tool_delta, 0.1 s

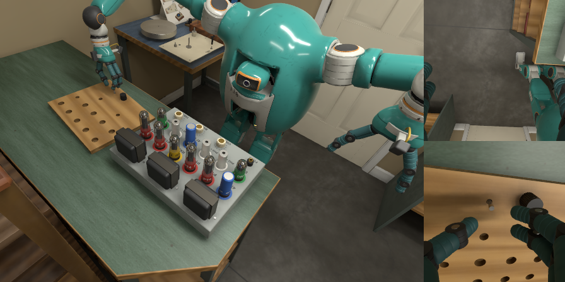R -338 584 816, 10 98 -20, 84 -19 -52, 35, tips 0 -27 145, 12 25 146, -12 25 147. L 376 377 319, 0 100 0, -79 0 61, 126, tips 0 75 145, 12 -74 147, -12 -74 147. Base. Camera 650, 8 73 68, 99 -11 0

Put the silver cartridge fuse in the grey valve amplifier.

R500500501500500500495t500504500i500496500m500496500 L500500500 B500500500
